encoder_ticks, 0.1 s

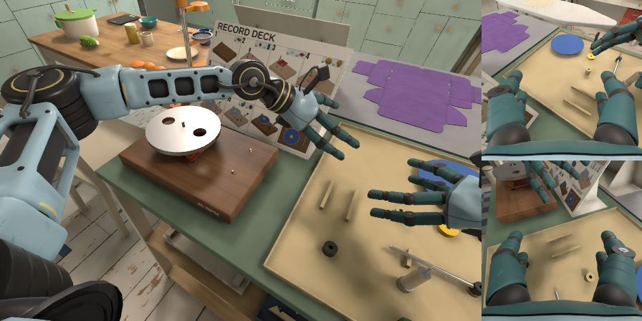R joints 103 70 -108 120 -62 26 -121, 494 -92 147, 39 77 -51, 89 -46 0, 112, tips 19 -65 132, 19 65 131, -19 65 132, -19 -65 131. L joints 95 49 -95 100 -66 31 -114, 575 45 177, 39 -78 -50, -89 -45 0, 112, tips 19 65 131, 19 -65 131, -19 -65 131, -19 65 131. Torso joints 650. Base. Camera 126 47 491, 62 31 -72, 45 -89 1
3219,2840,818,3419,1339,2339,674,112,19,-65,132,19,65,131,-19,65,132,-19,-65,131,3132,2604,971,3184,1297,2401,747,112,19,65,131,19,-65,131,-19,-65,131,-19,65,131,650,0,0,2048

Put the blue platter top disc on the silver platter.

3218,2842,819,3420,1340,2340,672,112,19,-65,132,19,65,131,-19,65,132,-19,-65,131,3134,2603,969,3185,1295,2400,751,112,19,65,131,19,-65,131,-19,-65,131,-19,65,131,650,-3,-44,2034
